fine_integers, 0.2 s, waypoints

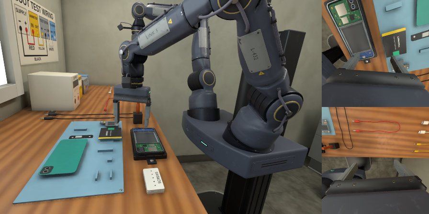R 362 -361 1069, 0 0 -100, 0 -100 0, 110. L 448 10 869, 0 0 -100, 90 -44 0, 93. Camera 550 571 1085, -33 -90 -27, -94 32 7
36208,-36084,106943,31412,1,-36,11000,44799,991,86879,-26678,-16543,24,9285

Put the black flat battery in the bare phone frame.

36251,-36070,106916,31409,0,-18,11000,45907,1143,87379,-22609,-21775,-32,9285
